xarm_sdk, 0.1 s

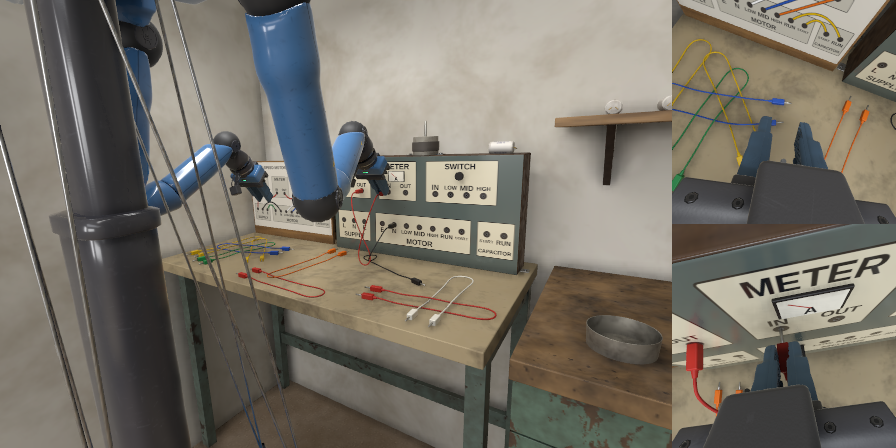R 631 -77 221, 67 0 -74, 0 -100 0, 12. L 443 250 212, 66 14 -74, 20 -98 0, 26. Base. Camera -366 -645 373, 78 59 -22, 59 -80 -5
right.set_servo_cartesian([630.8, -76.8, 221.5, -180.0, -42.2, -0.2])
right.set_gripper_position(106)
left.set_servo_cartesian([443.3, 249.5, 212.4, -179.7, -42.1, 11.2])
left.set_gripper_position(238)
base.move(0.0, 0.0, 0.0)

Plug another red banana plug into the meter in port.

right.set_servo_cartesian([642.0, -76.9, 221.6, -180.0, -42.2, -0.1])
right.set_gripper_position(0)
left.set_servo_cartesian([443.2, 249.6, 212.4, -179.7, -42.1, 11.2])
base.move(0.2, 0.0, 0.0)
